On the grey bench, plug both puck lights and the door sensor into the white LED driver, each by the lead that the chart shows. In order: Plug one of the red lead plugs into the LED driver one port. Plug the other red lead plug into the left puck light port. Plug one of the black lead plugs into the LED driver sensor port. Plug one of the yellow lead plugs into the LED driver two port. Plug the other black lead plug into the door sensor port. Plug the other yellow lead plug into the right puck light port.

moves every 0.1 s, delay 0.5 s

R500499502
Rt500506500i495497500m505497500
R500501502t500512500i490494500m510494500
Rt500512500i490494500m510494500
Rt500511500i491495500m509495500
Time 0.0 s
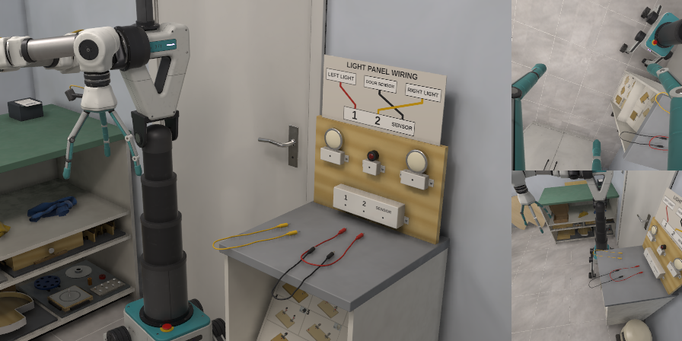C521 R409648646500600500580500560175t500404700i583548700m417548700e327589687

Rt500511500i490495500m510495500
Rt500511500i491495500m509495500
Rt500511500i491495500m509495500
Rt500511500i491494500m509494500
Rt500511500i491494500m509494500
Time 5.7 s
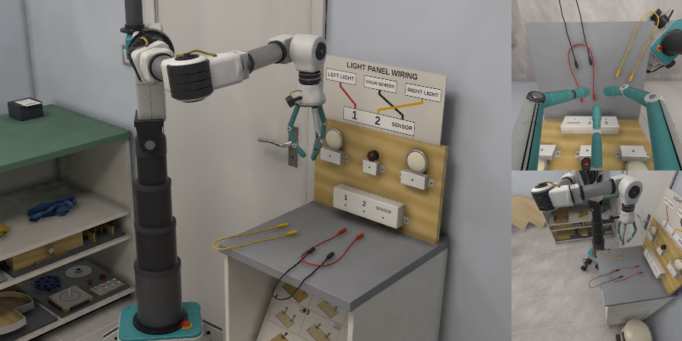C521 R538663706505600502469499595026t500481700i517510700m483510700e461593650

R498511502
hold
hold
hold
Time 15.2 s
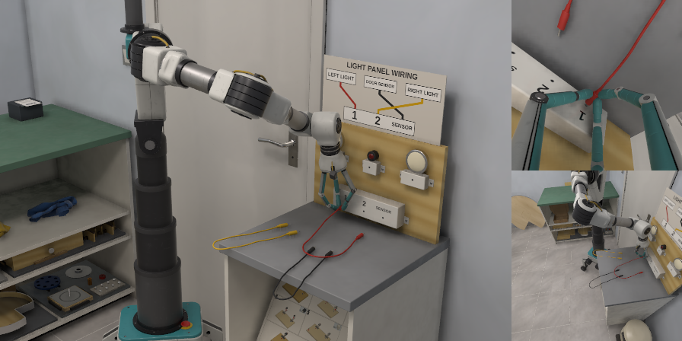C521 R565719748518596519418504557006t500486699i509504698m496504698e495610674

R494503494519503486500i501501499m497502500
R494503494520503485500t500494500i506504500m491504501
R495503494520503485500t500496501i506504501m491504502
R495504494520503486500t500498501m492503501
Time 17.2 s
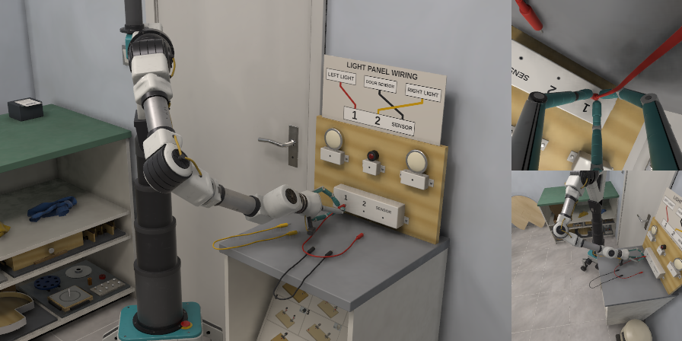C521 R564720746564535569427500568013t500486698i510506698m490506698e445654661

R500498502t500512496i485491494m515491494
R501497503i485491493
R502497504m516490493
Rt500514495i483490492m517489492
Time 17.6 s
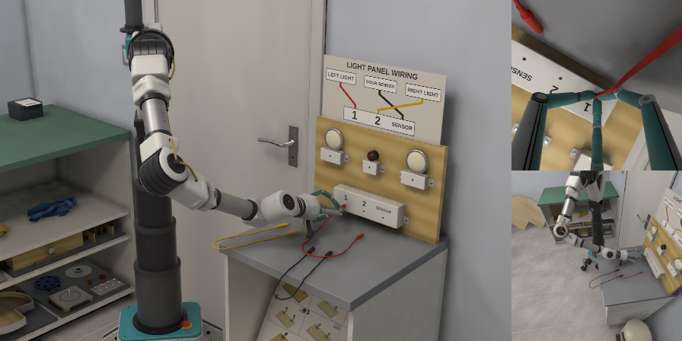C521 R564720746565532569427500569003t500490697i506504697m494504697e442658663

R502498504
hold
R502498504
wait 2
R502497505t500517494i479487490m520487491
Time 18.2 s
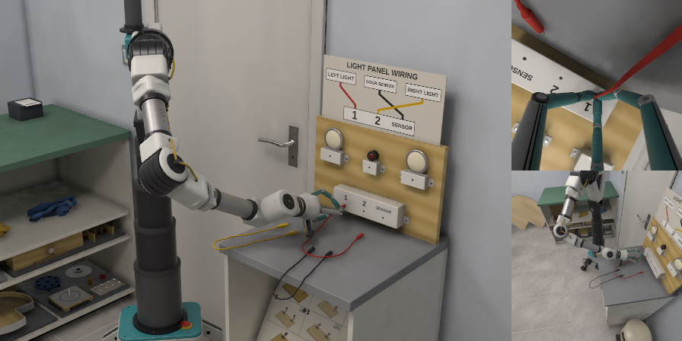C521 R564720746565532569427500569003t500490697i506504697m495504697e442658663

R502497507t500520492i475485486m525484487
R503496508t500521492i474484486
R504497509m525484487
R505497510
R506497510t500515495i481488491m518487491
R507497511t500510497i488491494m512491495
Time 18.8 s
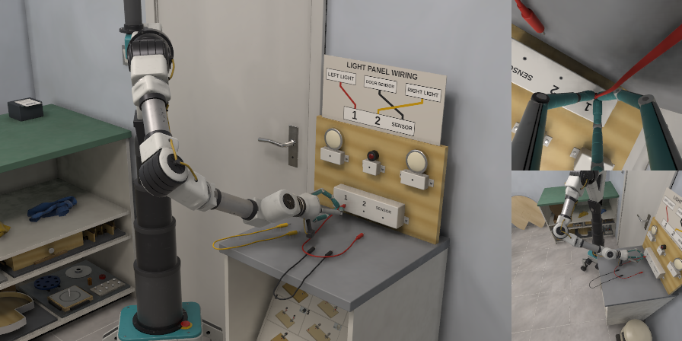C521 R564720746565533569427500569002t500490697i506504697m495504697e442658663

R507497512t500504500i494495498m505495499
R507497512t500502500i497497499m502497499
hold
hold
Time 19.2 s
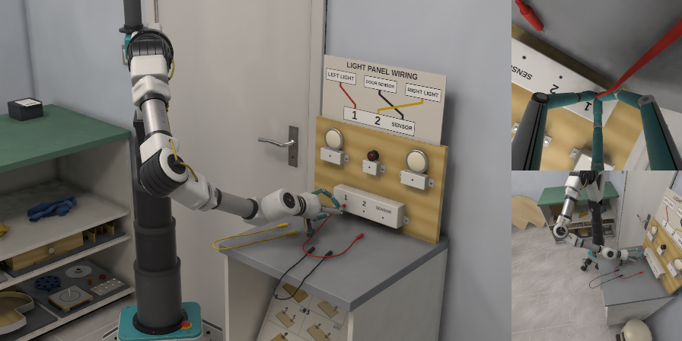C521 R565720746565533568428500569002t500491697i505504697m496505697e442658663

hold
hold
Rt500506499i492492497m503497500
Rt500508498i492491496m505497499
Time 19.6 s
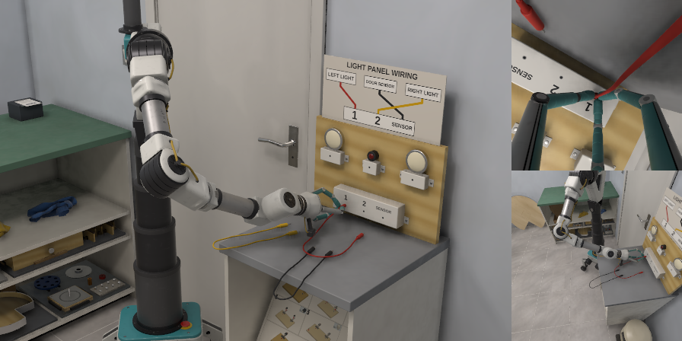C521 R565720746565533568428501569004t500490697i507505697m495505697e443658663

R499499501t500509497i491490496m506496498
R497499498t500510497i490489495m507496497
R494500495t500511496i489488494m508495496
R492500492t500512496i488486494m510494496
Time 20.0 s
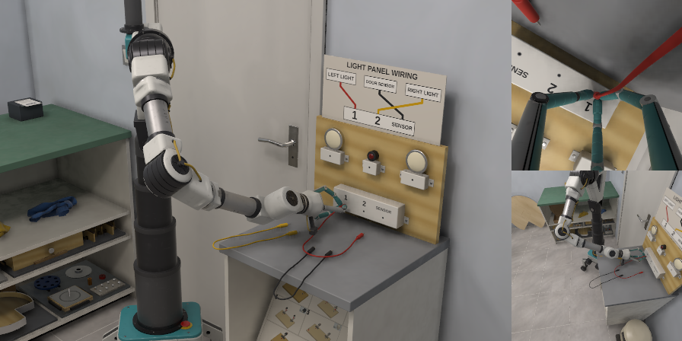C521 R567719749565533568427501569006t500488698i508507698m496504696e444659664

R491500492t500506498i494493497m505497498
Rt500501500i500501500m499500500
Rt500499500i501501500m498501500
Rt500498500i501501500m498501500
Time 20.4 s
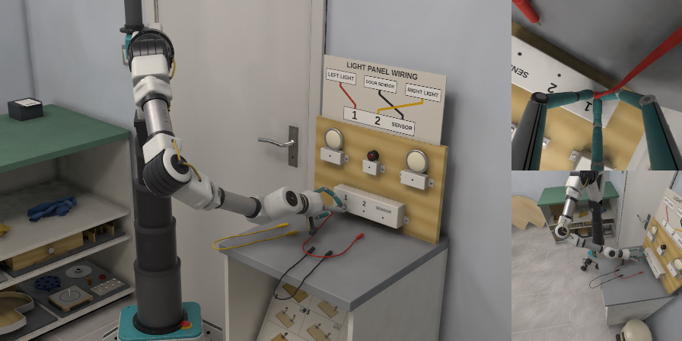C521 R566719749565532569427500569005t500488698i507506698m497504697e444658664

Ri502500499m498501500
Rt500497500i502501500m497502501
Rt500494500i507503500m491505501
Rt500495501i507503501m490505502
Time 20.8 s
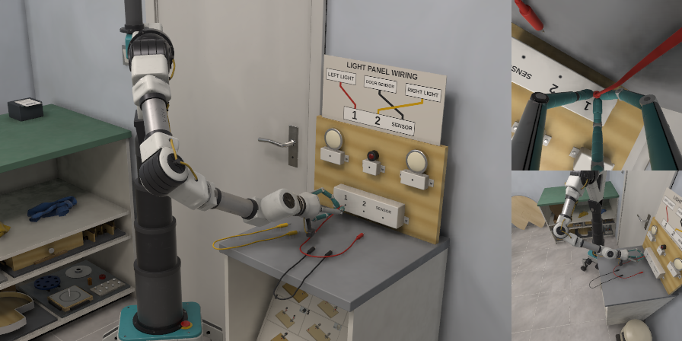C521 R564720746565533569427500569007t500487699i508507699m496504697e442657663

Ri506502501m491504502
hold
R499499501t500502500i499498500m501499500
Rt500506498i492495498m508495498
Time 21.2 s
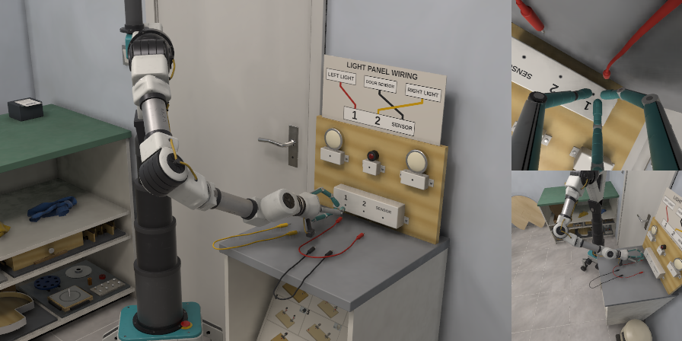C521 R564720746565532569427500569013t500484699i510508698m493506697e442657662

R499498501499500501500t500501500i500499500m500499500
R497497499496500503500m497501501
R495495497492499507500t500497501
R493493495487498510500
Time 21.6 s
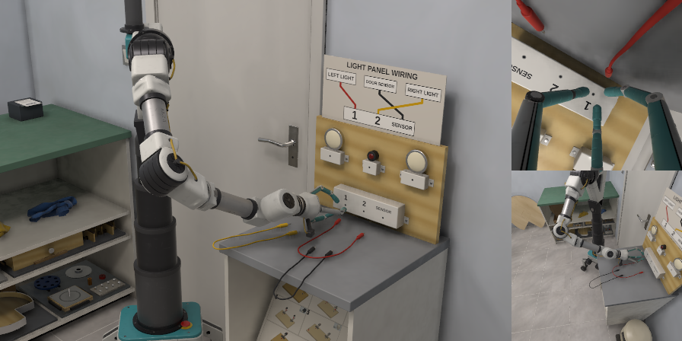C521 R564720746565533569427500569027t500480700i517511699m483510699e442657662

R493492494485498512500
R493493494486498511500
R493494494488499510500
R494495494489499509500
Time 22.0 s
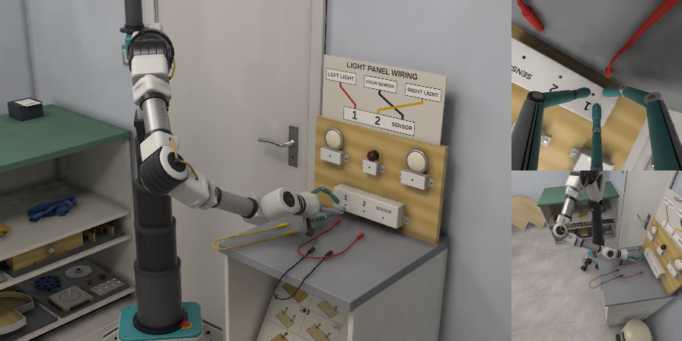C521 R564720746565535568427500569024t500481699i516509699m484509699e442657662

R495495495490499508500
R495495495491499508500
R495496495491499507500
R495496495491499507500e521463500
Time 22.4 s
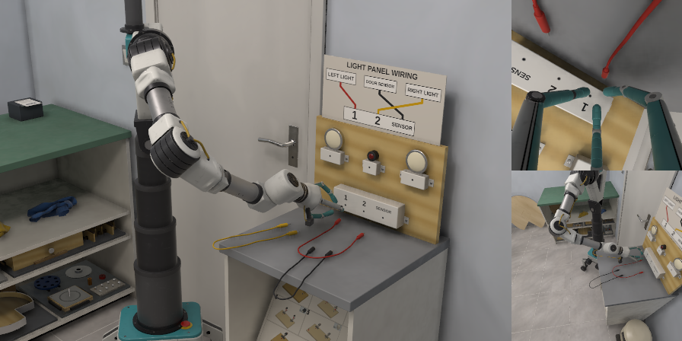C521 R562719744558552563426502567025t500481699i517509699m484509699e450642655

R495496495491499507500e519465501
R495495495489499509500e522463504
R495493494487498511500e525462507
R496491494485498512500
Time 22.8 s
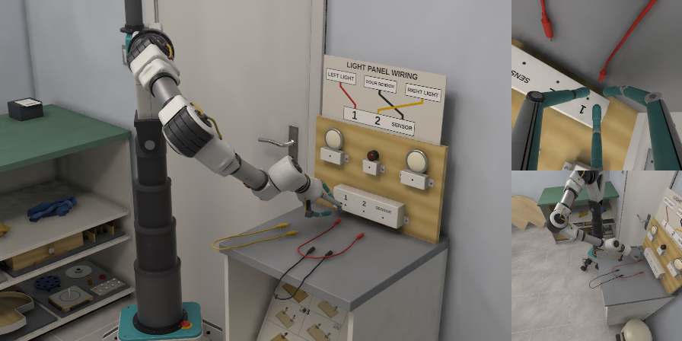C521 R560718742552563558425502566025t500481699i517509699m484509699e459628653

R496490494483498514500e527466512
R497488494481498515500e527472514
R500486495480498516500e529478517
R501485496480497517500e530485520
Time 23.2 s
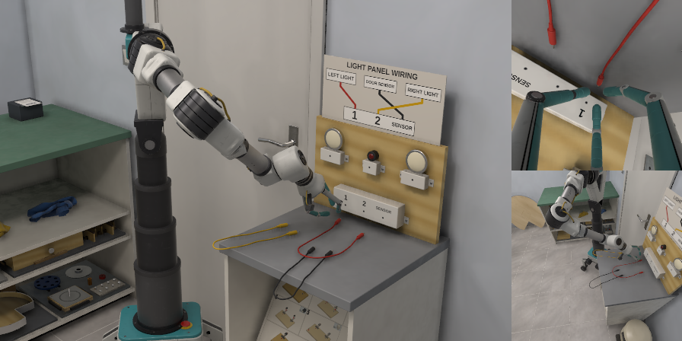C521 R559718740546572551424502565025t500481699i517509699m484509699e466617653

R502484497480497517500e533486523
R503484497481497517500
R504485498481498516500
R504486498483498514500
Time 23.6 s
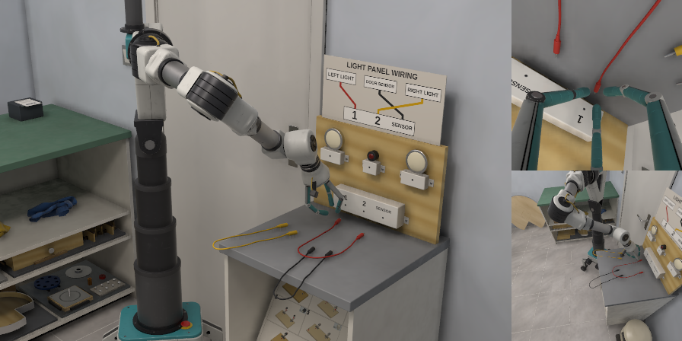C521 R558716736534586538423503564025t500481699i517509699m483509699e474606656

hold
hold
hold
hold
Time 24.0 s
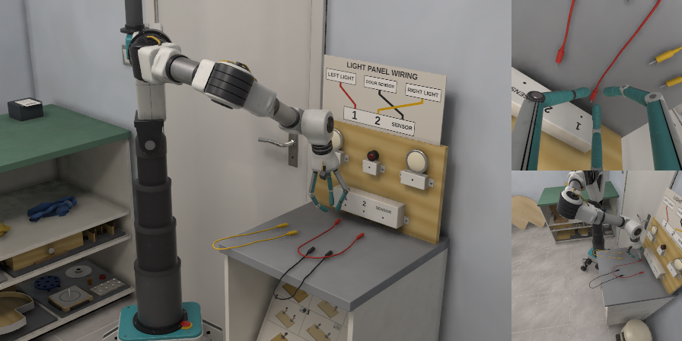C521 R558712733516597519420501560025t500481699i517509699m483509699e484601663

hold
hold
hold
R501503507498496501500
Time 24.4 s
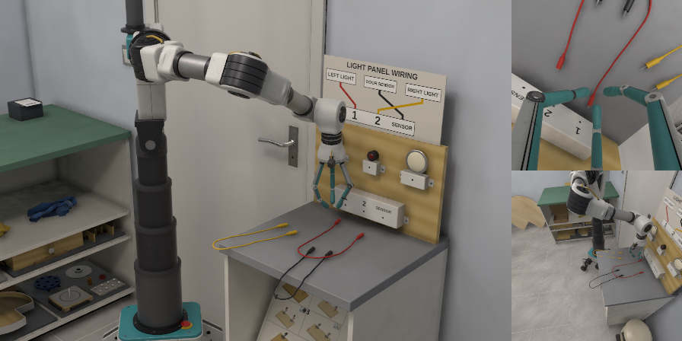C521 R558710732506600508420500559025t500481699i517509699m483509699e492597670

R503509514497492501500
R507516523496486502500
R509521528495483502500
R508524528495481503500
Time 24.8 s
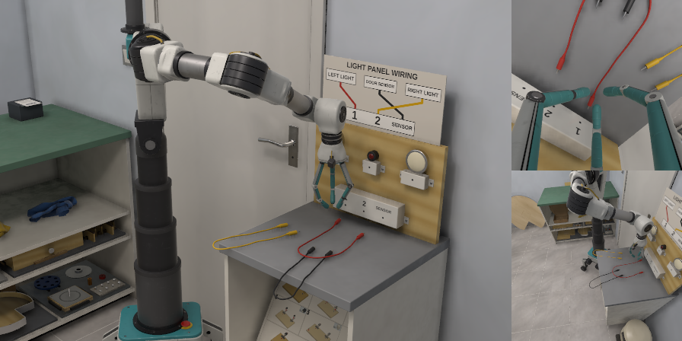C521 R558710732506600507420500559025t500481699i517509699m483509699e493597671

R507526525495482502500e527512536
R505524519496486502500
R503521513497490501500
R501513507
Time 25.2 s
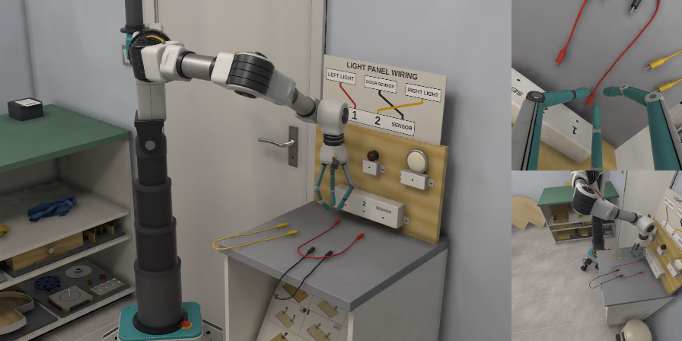C521 R560713736504600505414501551025t500481699i517509699m483509699e497597675

R499507504
hold
hold
hold
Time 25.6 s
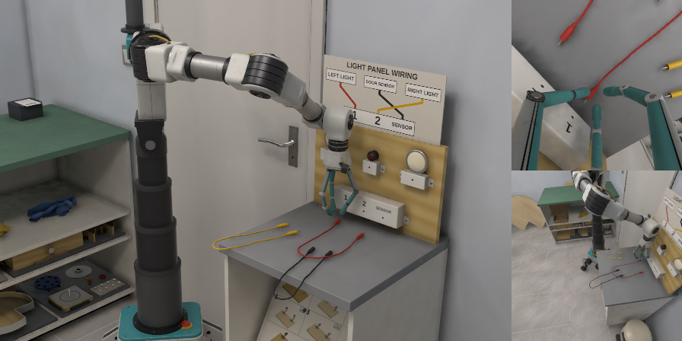C521 R562722743500600500406500535025t500481699i517509699m483509699e505601686

R499503501t500502500i499500500m501499500
R500508500501500499500t500505498i495497498m506497498
R500511500t500501500i499500500m501499500
R499512500i500500501
R499510500
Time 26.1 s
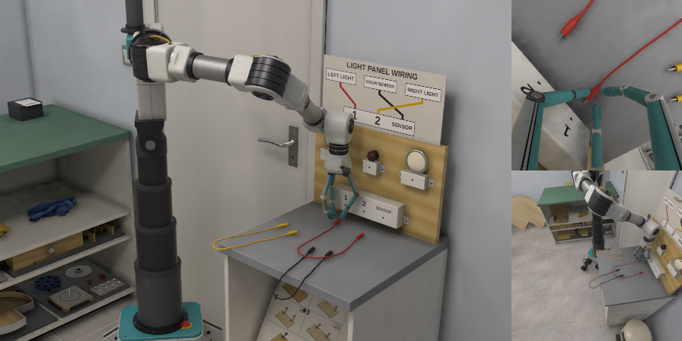C521 R562724744500600499405500532025t500481699i517509699m483509699e507603689

R499508501t500501500i499499500m501500500
R499506501t500504499i495497498m505497498
R499505501t500502500i499499500m501500500
Rt500505499i493496498m506497498
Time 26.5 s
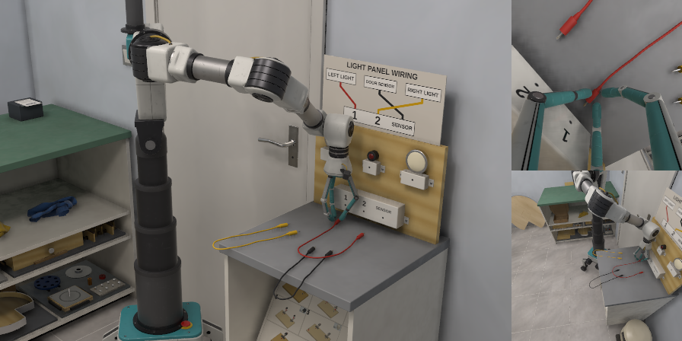C521 R563727744500600500405500532020t500483699i514508699m486508699e507604689

R498502501t500509497i488493496m511494496
Rt500510496i486492495m513492495
Rt500511496i490493496
Rt500515495i487490494m511490495
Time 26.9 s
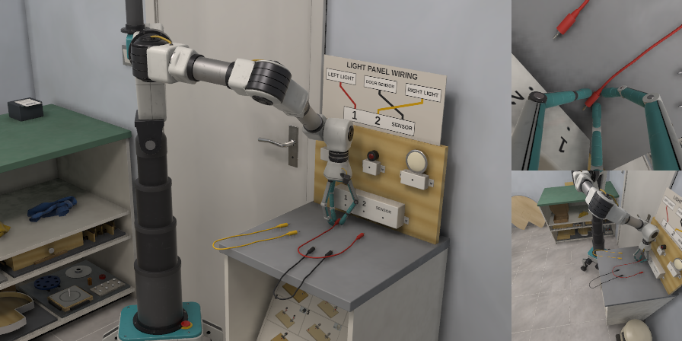C521 R563730744501600500405500532016t500485699i513507698m488507698e508606690

Ri486489493m511489494
Rt500516495i486488493m512488494
Rt500515495
Rm511488495
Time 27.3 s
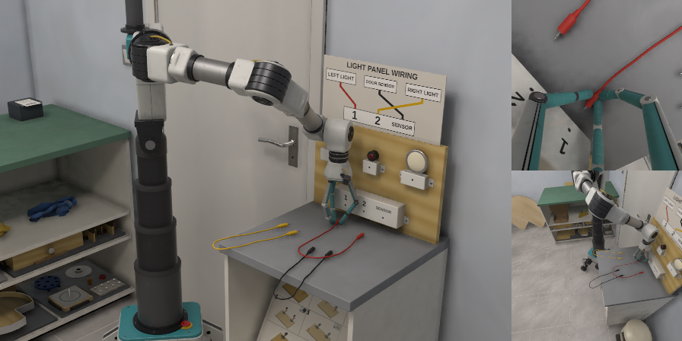C521 R563730744501600500405501532008t500486698i507506697m494506697e508606690

hold
hold
R497496501i487487493m510488494
R497491501501501500500
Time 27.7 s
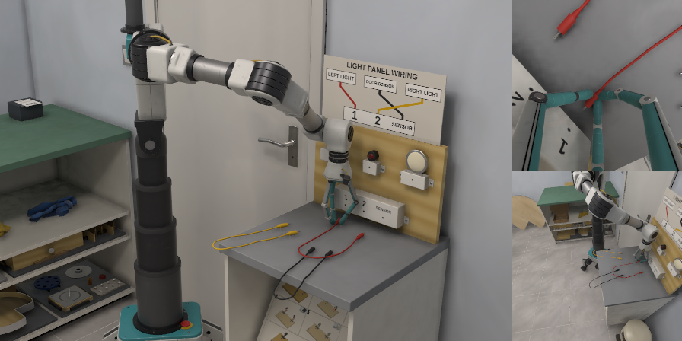C521 R563730744501600500405501532007t500487698i507505697m495505696e508606690

R497482500502504499500
R496475498504508498500t500512497i495491497m503491498e490488483
R490472492505512497500m502491498
R483473486506515496500t500512496
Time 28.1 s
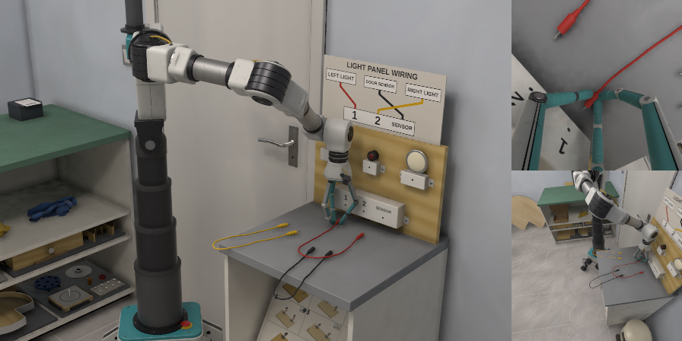C521 R563730744501600500405501532006t500486698i507505697m495505697e508606690

R476480480506516496500t500513496i496492498
R475486479506515496500
R483495488505512497500e473512470
R494500498504509498500
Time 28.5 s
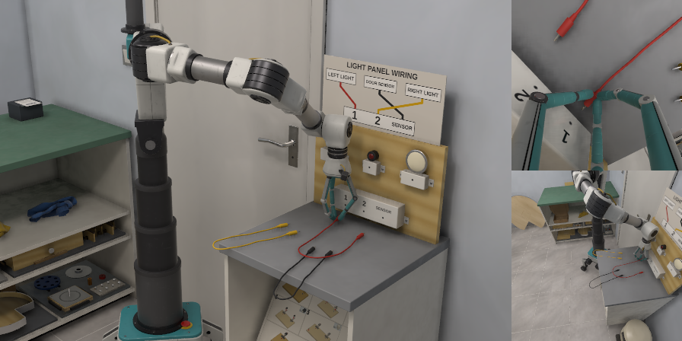C521 R562725744502600503407501536005t500487698i506504697m495504697e506604687

R500503504i497491497m502491498
hold
Rt500513495
hold
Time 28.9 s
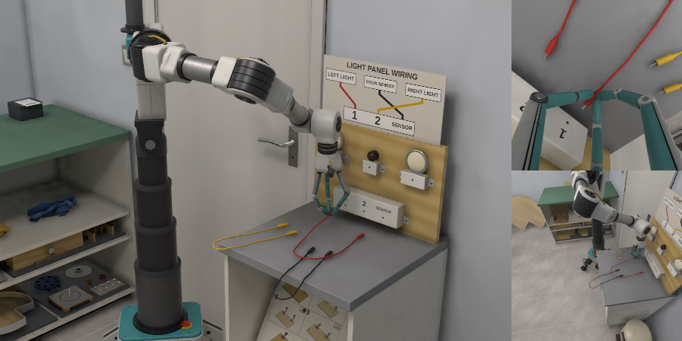C521 R556719738508599508414502551005t500487698i506504698m494504697e497601675

R499498501500500499500
hold
Rt500513496i497490497m502490497
hold
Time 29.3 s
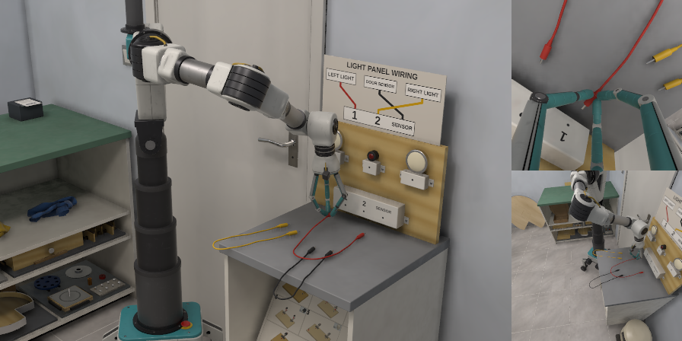C521 R556720738509599510418502557005t500487698i506504698m494504697e494605672

R502499504t500514495i496489496m503489496
R507498510499499500500m504488496
R513497516
R515497519499498500500t500513496i495489496
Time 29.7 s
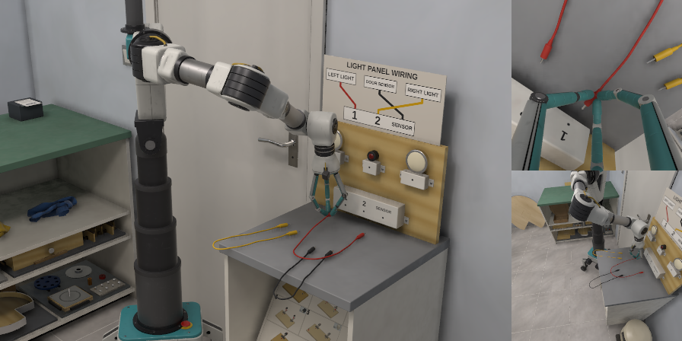C521 R556720738510599511418502557005t500488697i506504698m494504698e494605671

R514497518m505487496
R511497515i495488495m505487495
R508497512t500514495i494488495
R506498509i494487495m506487495
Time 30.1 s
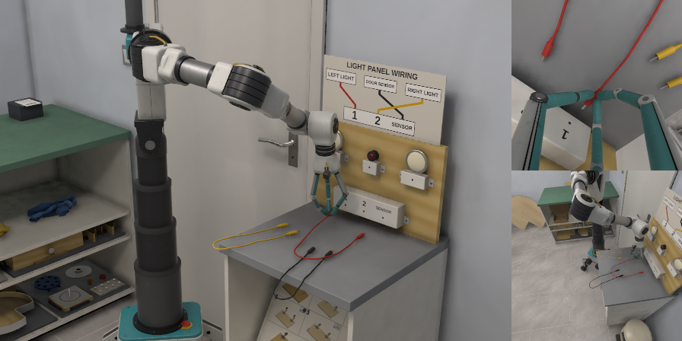C521 R557720740510599510417503556005t500488697i506504698m494504698e494605672

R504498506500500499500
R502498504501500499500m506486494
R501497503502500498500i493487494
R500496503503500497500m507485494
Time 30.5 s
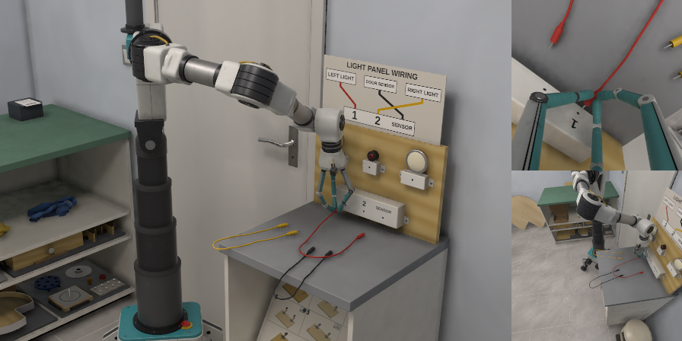C521 R562719745510599510416503555005t500488698i506504697m494504698e499605678

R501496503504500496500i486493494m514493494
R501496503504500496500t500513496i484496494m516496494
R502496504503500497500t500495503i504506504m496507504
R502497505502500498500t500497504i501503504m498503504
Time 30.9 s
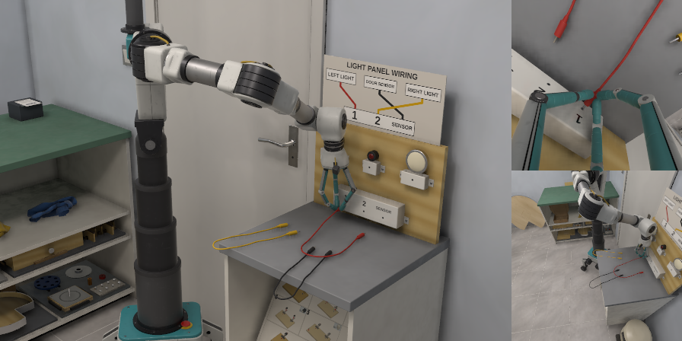C521 R564719747510599510416503555005t500487698i506503697m494503697e501605679

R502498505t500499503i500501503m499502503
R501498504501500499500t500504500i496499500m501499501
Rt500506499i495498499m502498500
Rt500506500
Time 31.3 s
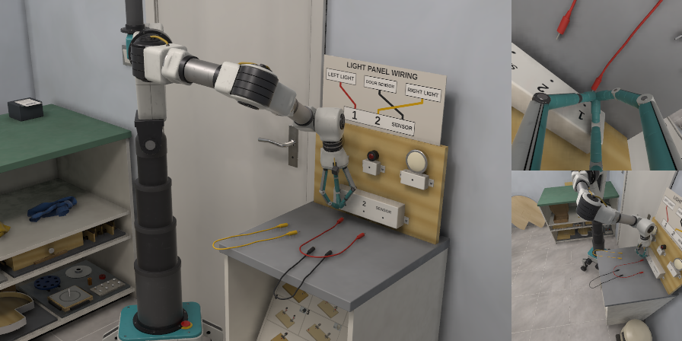C521 R565718748514598514417504555000t500493696i504501696m496501696e499606677

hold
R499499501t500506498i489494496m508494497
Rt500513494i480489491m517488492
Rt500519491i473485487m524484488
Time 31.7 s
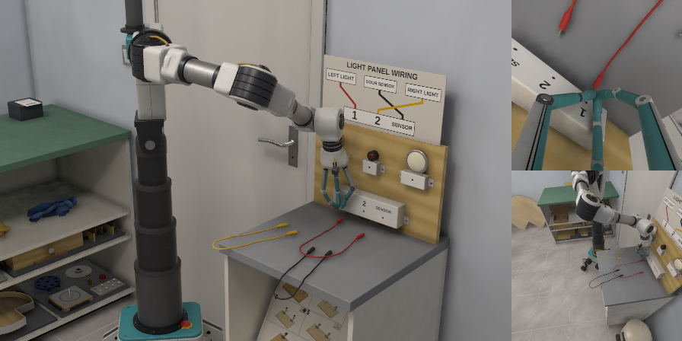C521 R565718748515598516417504555001t500492699i507503700m497503699e498606677

Ri474486487
Rt500517492i475486487m522485488
R497499499499500501500t500515493i477487488m520486489
R495500493497501503500t500505496i488493493m509493494
R491503486494502505500t500493500i503502498m494502499
R489507480492504508500t500487501i511507500m487507501
R487512478490504509500m488507501
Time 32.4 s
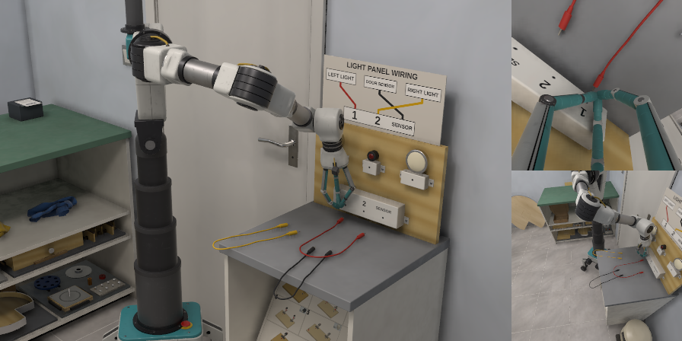C521 R566718749516597516417504555000t500496699i505502700m498503700e498606677

R489516481490504510500t500494501i507505501m492504501
R491519485491504509500m498501500
R495520490493503506500
R497518494496502504500i499500500
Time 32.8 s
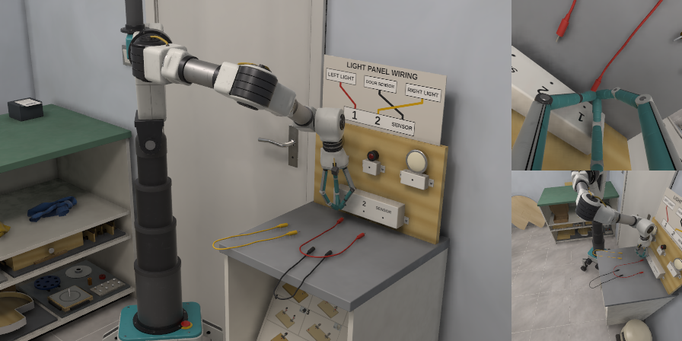C521 R564719746512598513417503556002t500491698i507502698m495503698e498606677

R497515497
R498511499
R498507501t500505498i494497498m506496498
R499504501t500501500i499500500m501499500
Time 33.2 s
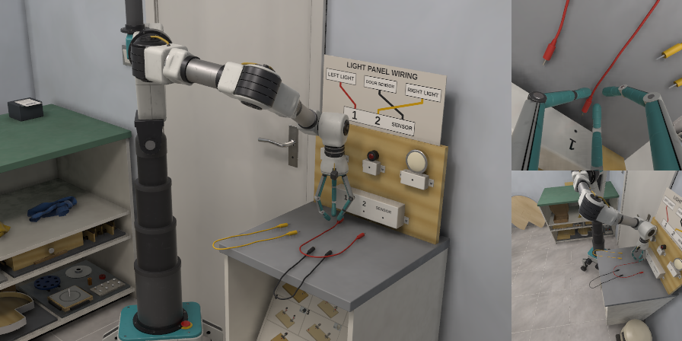C521 R560724739502600502420500560022t500482700i516508700m485509700e501606680

Rt500501500i498499500m502499500
Rt500504499i494497498m505497498
Rt500509497i489494496m511494496
Rt500510497i488493496m512493496
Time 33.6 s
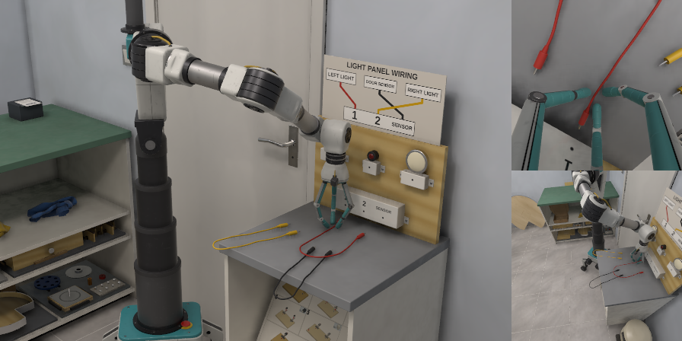C521 R560729737500600500420500560022t500483700i515508700m485509700e503609682

R498499500t500507498i492495497
R495498498t500506499i493496498m506496498
R493498494t500506499m507496498
R490498491e494496491
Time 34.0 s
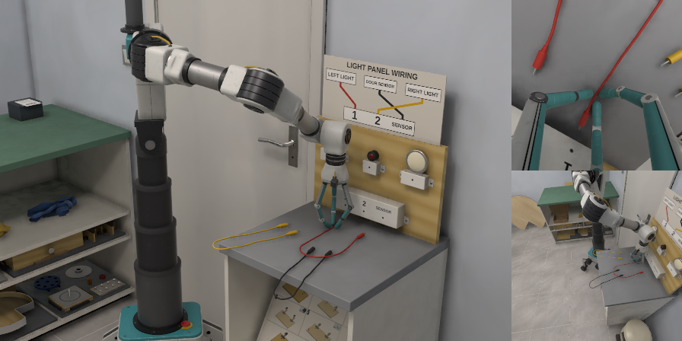C521 R560730737500600500420500560009t500487698i509505698m491505698e503610683

R487498488t500507498i492495497m508495497
R485498486i491495497
R485497486t500507498
R487497488
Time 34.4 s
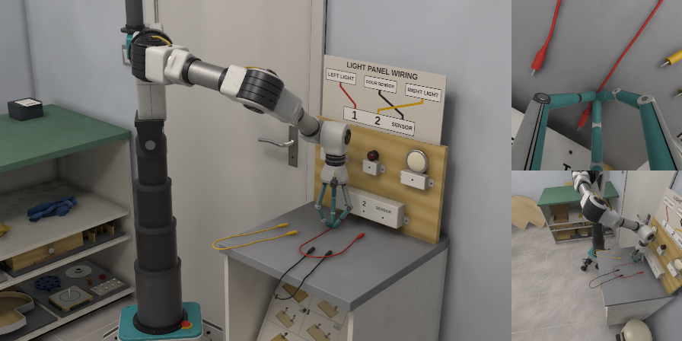C521 R559730737500600500420500560000t500492697i504502697m496503696e503610682

R489498490i492495497m507495497
Rt500500499i499499499m501499499
Rt500491501i508505501m492505501
Rt500488502i512508502m488507502
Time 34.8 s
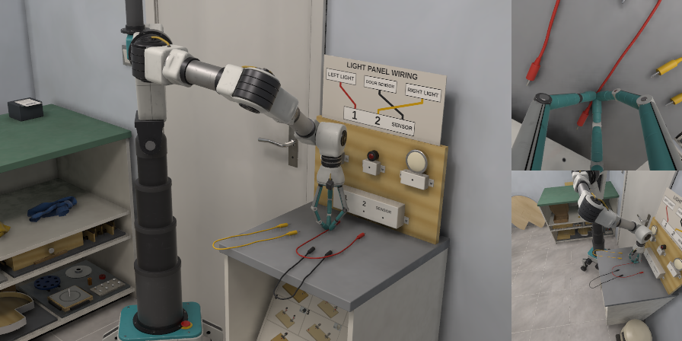C521 R556730733500600500420500560000t500493698i504502697m496503697e500608679

Rt500490502
hold
hold
Ri502501500
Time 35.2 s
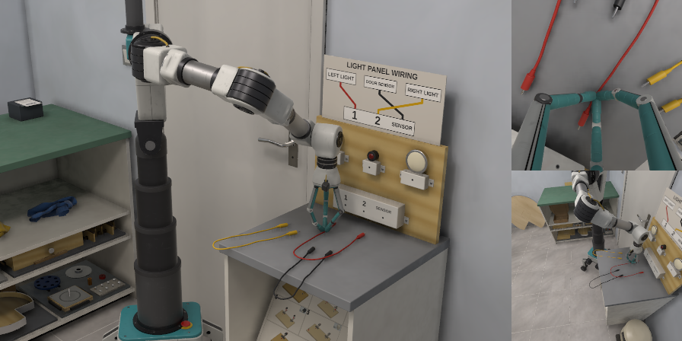C521 R553730730500600500420500561000t500492697i505502698m495502697e497608675

R500496502
R501489504
R503483506
R504479507
R504480507i499499500
R503485505
